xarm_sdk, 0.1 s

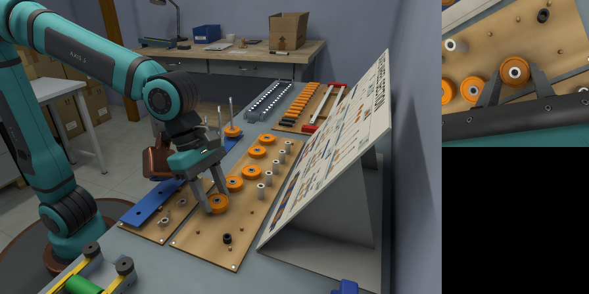R 641 -16 21, 37 -9 -93, -24 -97 0, 46. Camera 869 -404 397, -41 77 -49, 90 43 -6
arm.set_servo_cartesian([640.5, -15.8, 21.4, 179.9, -22.1, -13.9])
arm.set_gripper_position(353)

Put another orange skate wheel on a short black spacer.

arm.set_servo_cartesian([629.7, 0.5, 58.8, 179.9, -22.1, -13.1])
arm.set_gripper_position(284)
